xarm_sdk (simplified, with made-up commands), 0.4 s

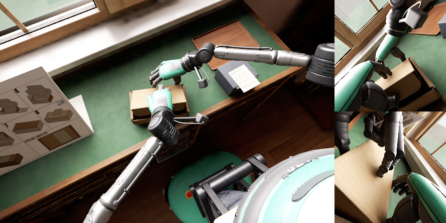R 519 45 822, 8 22 -97, 37 90 23, 68, tips 15 5 124, 21 89 125, 4 88 125, -13 89 122, -27 91 108. L 418 87 875, 18 -6 -98, -93 32 -19, 50, tips 19 -30 125, 24 -94 125, 7 -95 125, -10 -40 66, -21 -39 60. Base. Camera 176 174 1476, 34 -12 -93, -45 -89 -5
right.set_servo_cartesian([519.1, 45.2, 822.0, 166.5, -0.2, 157.8])
right.set_gripper_position(606)
right.move_thumb(14.6, 4.9, 124.5)
right.move_index(20.7, 88.6, 125.2)
right.move_middle(4.3, 88.3, 125.0)
right.move_ring(-12.7, 89.3, 121.7)
right.move_little(-27.2, 91.2, 108.4)
left.set_servo_cartesian([417.8, 87.3, 875.2, -169.3, 0.0, -109.1])
left.set_gripper_position(443)
left.move_thumb(18.8, -29.5, 124.6)
left.move_index(23.9, -94.2, 125.3)
left.move_middle(6.8, -94.8, 125.2)
left.move_ring(-9.8, -40.4, 66.1)
left.move_little(-21.1, -39.3, 59.8)
base.move(0.0, 0.0, 0.0)

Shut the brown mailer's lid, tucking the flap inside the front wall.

right.set_servo_cartesian([518.9, 45.3, 821.8, 166.5, -0.2, 157.8])
right.set_gripper_position(609)
right.move_thumb(14.7, 4.7, 124.5)
right.move_index(20.7, 87.5, 126.2)
right.move_middle(4.3, 87.8, 125.0)
right.move_ring(-12.7, 89.1, 121.7)
right.move_little(-27.1, 91.4, 108.9)
left.set_servo_cartesian([417.0, 88.3, 864.8, -164.3, 0.1, -109.1])
left.set_gripper_position(413)
left.move_thumb(18.5, -32.9, 123.9)
left.move_index(24.0, -94.7, 125.8)
left.move_middle(6.8, -94.6, 125.1)
left.move_ring(-9.9, -40.5, 65.6)
left.move_little(-20.9, -39.3, 59.8)
base.move(0.0, -0.1, 0.0)
